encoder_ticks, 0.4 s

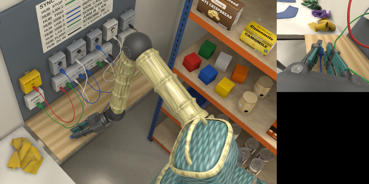R joints 108 11 3 109 -68 58 -5, 700 -92 51, 44 78 -45, 87 -49 0, 16. Torso joints 784. Base. Camera 41 466 1696, 30 -48 -82, -76 -65 11
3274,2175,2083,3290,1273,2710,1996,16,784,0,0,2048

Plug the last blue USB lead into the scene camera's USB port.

3342,2186,2115,3449,1521,2751,1868,0,784,0,0,2048
